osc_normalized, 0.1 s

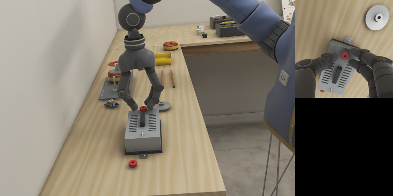R 662 0 82, -1 0 -100, -99 -11 0, 24, tips 0 -24 177, 15 23 178, -15 22 178. Camera 755 906 494, -11 -91 -40, -98 16 -9

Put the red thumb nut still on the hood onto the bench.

[-0.001, -0.003, -0.002, 0.004, 0.001, -0.282, 0.69, 0.000, 0.000, 0.000, 0.000, 0.000, 0.000, 0.000, 0.000, 0.000]
